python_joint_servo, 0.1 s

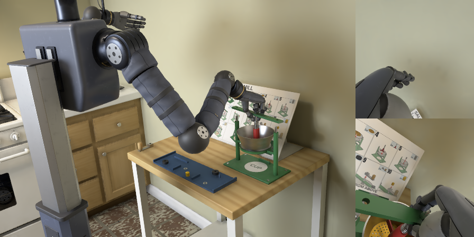R joints 5 35 0 112 7 -78 44, 524 -417 219, 15 -7 -99, 82 -54 16, 2, tips 16 39 122, 24 56 125, 6 57 123, -10 43 56, -22 42 51. L joints 56 38 -27 139 32 -91 133, 516 116 610, 59 -79 -19, -77 -62 16, 96, tips 15 12 123, 21 -106 124, 4 -106 125, -13 -107 122, -28 -104 102. Torso joints 917. Base. Camera -670 -989 693, 74 59 -33, 60 -79 -8
right.servo_j([0.089, 0.611, 0.000, 1.948, 0.116, -1.362, 0.764])
right.gripper.move(0.002)
right.move_thumb(0.016, 0.039, 0.122)
right.move_index(0.024, 0.056, 0.125)
right.move_middle(0.006, 0.057, 0.123)
right.move_ring(-0.010, 0.043, 0.056)
right.move_little(-0.022, 0.042, 0.051)
left.servo_j([0.984, 0.655, -0.477, 2.419, 0.561, -1.582, 2.329])
left.gripper.move(0.096)
left.move_thumb(0.015, 0.012, 0.123)
left.move_index(0.021, -0.106, 0.124)
left.move_middle(0.004, -0.106, 0.125)
left.move_ring(-0.013, -0.107, 0.122)
left.move_little(-0.028, -0.104, 0.102)
torso.move(0.917)
base.move(0.000, 0.000, 0.000)

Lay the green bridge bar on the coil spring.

right.servo_j([0.083, 0.606, -0.003, 1.935, 0.113, -1.348, 0.765])
right.gripper.move(0.000)
right.move_thumb(0.014, 0.054, 0.117)
right.move_index(0.023, 0.050, 0.123)
right.move_middle(0.005, 0.049, 0.120)
right.move_ring(-0.010, 0.042, 0.056)
left.servo_j([0.986, 0.651, -0.482, 2.414, 0.557, -1.580, 2.327])
